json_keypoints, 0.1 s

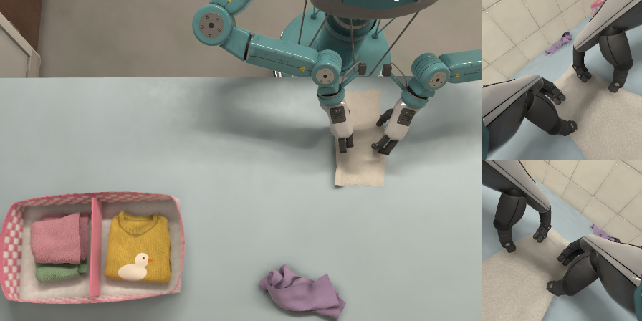R 484 -104 805, 0 21 -98, 99 14 3, 48, tips 15 15 124, 21 78 125, 4 78 125. L 489 -10 804, -1 -21 -98, -98 21 -3, 49, tips 15 -15 124, 21 -79 126, 4 -79 126. Base. Camera 853 -376 2042, -23 0 -97, 1 100 0
{"right": {"points": [483.6, -128.5, 921.9, 450.4, -108.4, 803.4, 517.7, -99.0, 805.7], "thumb": [15.3, 15.2, 124.2], "index": [21.2, 78.1, 125.3], "middle": [4.0, 78.4, 125.1]}, "left": {"points": [490.7, 14.7, 921.5, 455.1, -2.9, 803.1, 522.8, -17.5, 805.2], "thumb": [15.1, -14.7, 124.4], "index": [20.7, -78.9, 125.6], "middle": [4.5, -79.0, 125.7]}, "base": [0.0, 0.0, 0.000]}

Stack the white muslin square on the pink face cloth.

{"right": {"points": [483.8, -127.5, 917.4, 450.8, -107.4, 798.8, 517.9, -98.0, 801.2], "thumb": [15.1, 15.2, 124.2], "index": [21.2, 77.9, 125.3], "middle": [3.9, 78.4, 124.9]}, "left": {"points": [490.7, 13.3, 916.2, 455.4, -4.4, 797.7, 522.8, -19.0, 799.9], "thumb": [15.1, -14.6, 124.4], "index": [21.2, -79.3, 125.6], "middle": [4.1, -78.7, 125.8]}}
